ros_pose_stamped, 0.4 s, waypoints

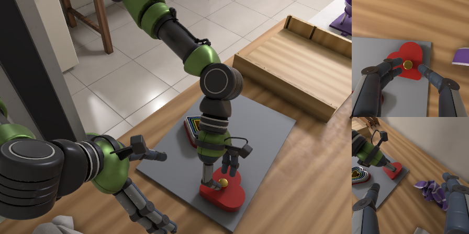R 583 -190 230, 62 34 -70, 57 -82 11, 126, tips 0 -75 146, 12 74 147, -12 74 147. L 650 -36 87, 34 -4 -94, -12 -99 0, 31, tips 0 25 145, 12 -24 146, -12 -24 146. Camera 721 -383 709, -32 56 -77, 86 50 0
right_pose: {position: {x: 0.5828, y: -0.1905, z: 0.2295}, orientation: {x: -0.874, y: -0.296, z: -0.380, w: 0.069}}
right_gripper: {position: 0.1261}
right_thumb: {thumb_x: 0.0000, thumb_y: -0.0749, thumb_z: 0.1456}
right_index: {index_x: 0.0115, index_y: 0.0736, index_z: 0.1467}
right_middle: {middle_x: -0.0115, middle_y: 0.0736, middle_z: 0.1467}
left_pose: {position: {x: 0.6500, y: -0.0360, z: 0.0873}, orientation: {x: 0.983, y: -0.058, z: 0.172, w: 0.012}}
left_gripper: {position: 0.0315}
left_thumb: {thumb_x: 0.0000, thumb_y: 0.0247, thumb_z: 0.1453}
left_index: {index_x: 0.0115, index_y: -0.0241, index_z: 0.1464}
left_middle: {middle_x: -0.0115, middle_y: -0.0237, middle_z: 0.1463}

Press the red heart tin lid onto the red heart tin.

right_pose: {position: {x: 0.5827, y: -0.1905, z: 0.2297}, orientation: {x: -0.874, y: -0.296, z: -0.380, w: 0.068}}
left_pose: {position: {x: 0.6494, y: -0.0365, z: 0.0838}, orientation: {x: 0.983, y: -0.059, z: 0.172, w: 0.012}}
left_gripper: {position: 0.0317}
left_thumb: {thumb_x: 0.0000, thumb_y: 0.0245, thumb_z: 0.1456}
left_index: {index_x: 0.0115, index_y: -0.0241, index_z: 0.1465}
left_middle: {middle_x: -0.0115, middle_y: -0.0233, middle_z: 0.1463}
